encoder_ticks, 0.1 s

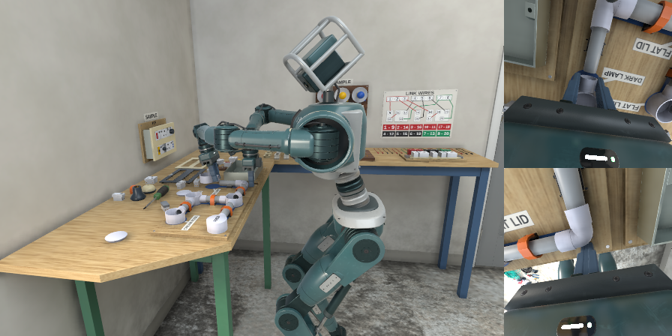R joints 97 30 -103 123 -90 79 -89, 334 -74 879, 0 0 -100, 2 -100 0, 0. L joints 91 -8 -94 48 -75 95 58, 488 -72 902, -24 0 -97, -2 100 0, 29. Torso joints 338. Base. Camera 59 1099 1277, 22 -94 -26, -98 -21 -4
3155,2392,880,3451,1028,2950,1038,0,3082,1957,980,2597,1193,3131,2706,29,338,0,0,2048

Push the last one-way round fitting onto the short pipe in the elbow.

3155,2392,880,3451,1029,2950,1037,0,3066,1957,971,2596,1184,3115,2700,0,338,0,0,2048
